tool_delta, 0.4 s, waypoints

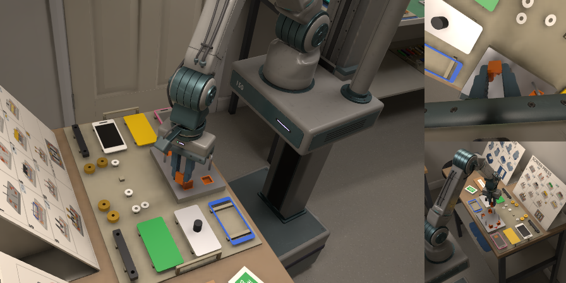R 25 660 632, 0 100 -1, -90 0 43, 19. Base. Camera 746, 9 66 75, 99 -14 0

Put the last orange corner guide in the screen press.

R456474501500500429494 B500500500
